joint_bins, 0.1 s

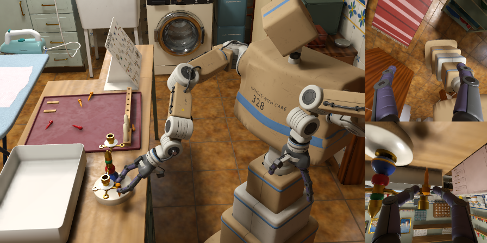R joints 96 -5 -123 58 -65 -31 92, 633 -186 943, 71 -34 -61, 43 90 0, 27, tips 0 -22 146, 0 22 146. L joints 139 36 -111 140 -65 30 -76, 261 229 1040, 0 0 -100, 0 -100 0, 126, tips 0 75 146, 0 -74 147. Torso joints 502. Base. Camera 1038 713 1894, -49 -65 -58, -79 61 -1

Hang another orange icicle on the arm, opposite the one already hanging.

132 129 131 134 122 128 131 56 128 128 128 128 128 128 128 128 128 128 128 128 128 255 128 128 128 128 128 128 128 128 128 128
